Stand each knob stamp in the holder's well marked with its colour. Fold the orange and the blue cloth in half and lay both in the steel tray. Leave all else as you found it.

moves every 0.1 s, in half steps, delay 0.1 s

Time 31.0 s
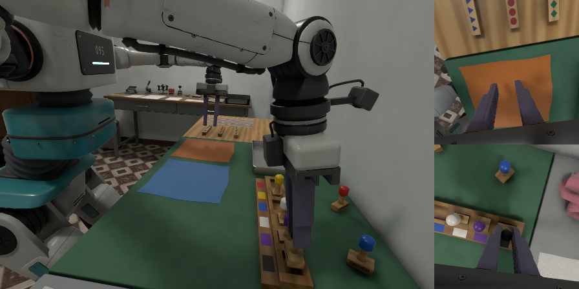C519 R535559316517599499496500400019e454482290 L495557475497598481599500484032e435490530

hold
R500508500
R499516498
R499520498
R499518498500500500519
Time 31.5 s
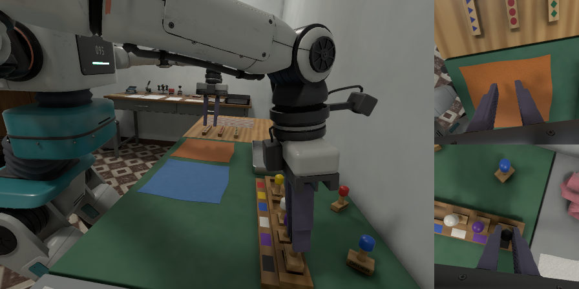C519 R535561316517599499496500400019e454483290 L495557475497598481599500484032e435490530

R500512500
hold
hold
R500500500
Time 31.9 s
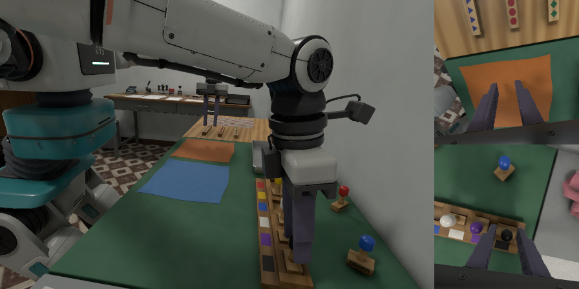C519 R535563316517599499496500400038e454484290 L495557475497598481599500484032e435490530

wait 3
R500490500
R503478500
R514464502500500497500
R530458503500500493508
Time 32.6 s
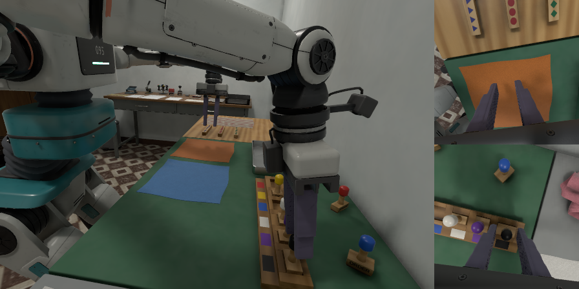C519 R536559316518598499496500400038e455482291 L495557475497598481599500484032e435490530

R556466508499500488500
R578480512499500486500
R590494513500500483500
R590502513500502483500
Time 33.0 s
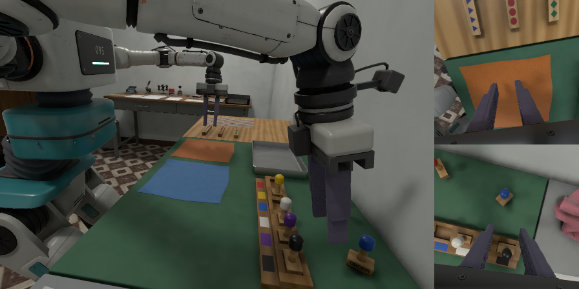C519 R551554318527596499496500400046e461482298 L495558475497598481599500484032e435490530

R578510512498502487500
R567516510498500491500
R548516507
R527514503
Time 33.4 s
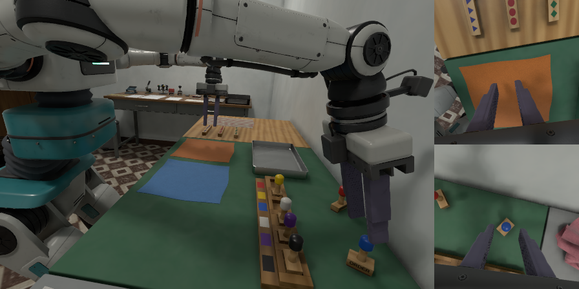C519 R565556320533594499496500400046e468486307 L495557475497598481599500484032e435490530

R513506500
hold
hold
hold
R499512498
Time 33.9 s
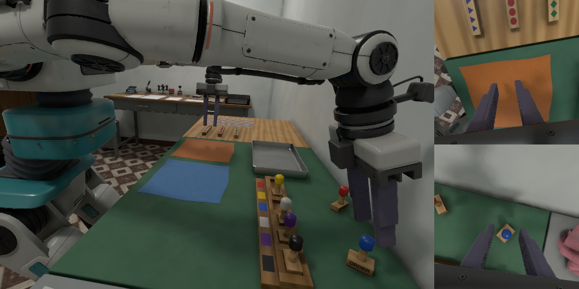C519 R567557321533594498496500400046e470488312 L495557475497598481599500484032e435490530

R499526498
R499538498
R499540498500500500460
R500528500499500498460
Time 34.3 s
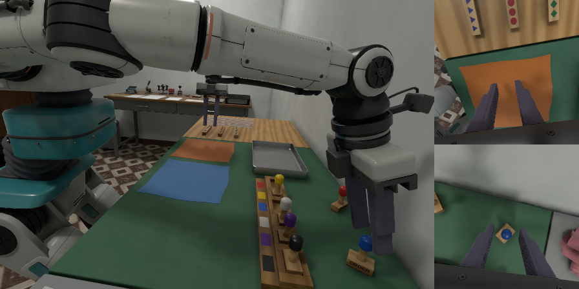C519 R567564320533594498496500400046e470491311 L495557475497598481599500484032e435490530

R500510500499500498460
R500502500
R500500500503500500476
hold
